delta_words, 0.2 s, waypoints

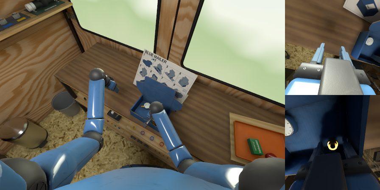R 83 839 343, 4 100 6, 82 0 -57, 63. L -195 696 517, 15 94 31, 91 0 -42, 50. Base. Head 0 56. Camera 860, 0 83 56, 100 0 0

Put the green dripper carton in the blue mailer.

R up 2 L right 0 B500500500
